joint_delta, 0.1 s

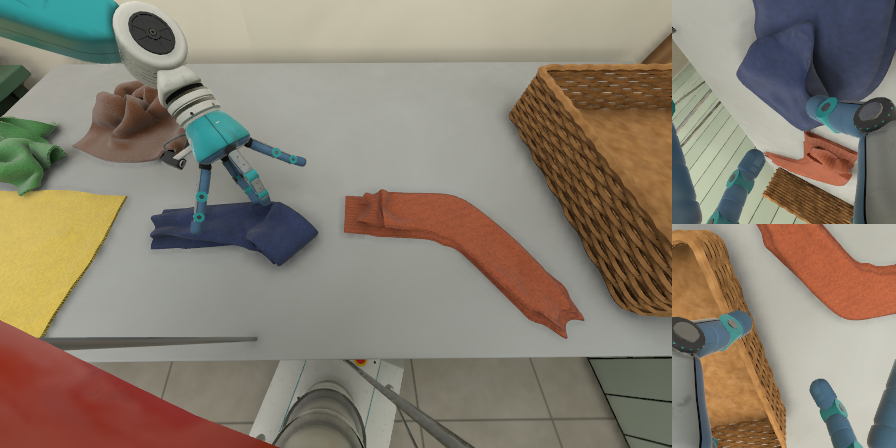R joints 65 60 -66 115 82 -87 16, 403 -237 259, 0 -1 -100, 62 78 -1, 60, tips 0 -37 124, 96 0 109, 0 36 123, -92 0 112. L joints 40 58 -77 95 114 -51 -97, 306 213 71, -30 -61 -73, 32 66 -68, 44, tips 0 29 123, 96 0 109, 0 -29 123, -93 0 111. Torso joints 578. Base. Head 20 60. Camera 138 23 375, 47 17 -87, 34 -94 0

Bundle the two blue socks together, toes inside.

R500500500500500500500499i500500500m500500500r496500496 L536523474561434520593505t500502500i499500500m500497500r497500497 B500500500 E500500
